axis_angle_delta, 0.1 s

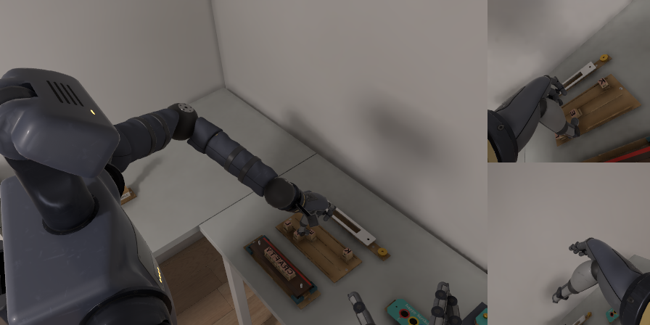R 418 -277 1305, 50 87 3, 85 -50 20, 96, tips 15 -12 123, 21 106 124, 4 106 125, -13 107 122, -28 104 102. L 557 166 902, 0 1 -100, -98 -18 0, 36, tips 16 -11 115, 15 -80 112, 6 -44 74, -10 -41 66, -21 -39 59. Camera 145 -516 1878, 24 70 -67, 90 -42 -12

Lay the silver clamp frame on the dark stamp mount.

right position: -0.1 0.0 0.0
left position: 5.4 0.7 -0.5; rotation: -0.42 -0.56 0.71 0.7; gripper: 3.0; thumb: 0.0 -0.6 -0.8; index: 0.1 0.2 -0.5; middle: 0.0 0.1 -0.1; ring: 0.0 0.0 -0.1; little: 0.0 0.0 0.0
